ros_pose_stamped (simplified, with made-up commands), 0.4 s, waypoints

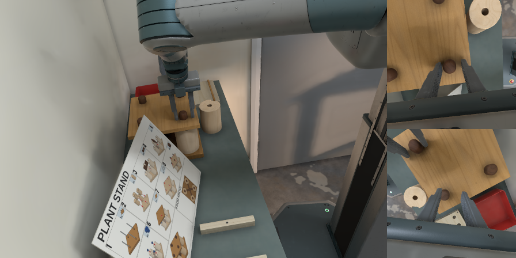R 594 -288 233, 6 11 -99, 87 -49 0, 46. L 546 -144 176, 2 -15 -99, -99 -13 0, 46. Base. Camera 434 669 768, 8 -77 -63, -99 -1 -12
right_pose: {position: {x: 0.5938, y: -0.2881, z: 0.2328}, orientation: {x: -0.862, y: -0.502, z: -0.054, w: 0.033}}
right_gripper: {position: 0.0459}
left_pose: {position: {x: 0.5463, y: -0.1441, z: 0.1761}, orientation: {x: 0.749, y: -0.659, z: 0.058, w: 0.049}}
left_gripper: {position: 0.0459}
base: {forward: 0.0000, left: 0.0000, turn_left: 0.000}

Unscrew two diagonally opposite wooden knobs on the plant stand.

right_pose: {position: {x: 0.6283, y: -0.2832, z: 0.2325}, orientation: {x: -0.998, y: -0.051, z: -0.045, w: 0.003}}
left_pose: {position: {x: 0.5462, y: -0.1441, z: 0.1761}, orientation: {x: 0.749, y: -0.659, z: 0.058, w: 0.049}}
base: {forward: 0.0000, left: -0.0001, turn_left: 0.000}
